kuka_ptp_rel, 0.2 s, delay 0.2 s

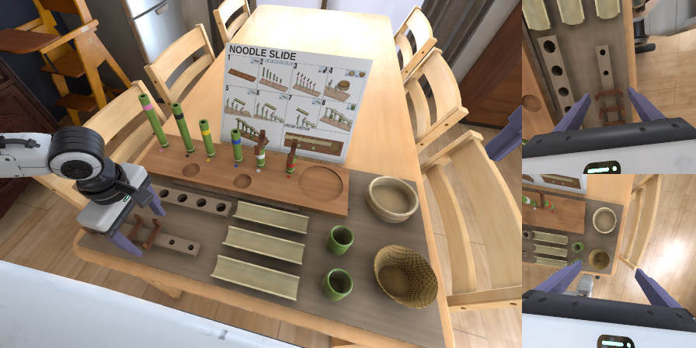R joints 129 56 -104 104 115 -103 48, 409 -285 1074, 0 0 -100, 0 -100 0, 128. L joints 96 80 -121 131 74 -71 -37, 301 328 775, 0 0 -100, -100 2 0, 90. Torso joints 317. Base. Head 14 52. Camera 143 18 1279, 60 15 -79, 24 -97 0

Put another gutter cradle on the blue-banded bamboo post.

L: PTP_REL {A1 -0.93, A2 -0.52, A3 -0.38, A4 -0.63, A5 -0.85, A6 1.04, A7 0.29}
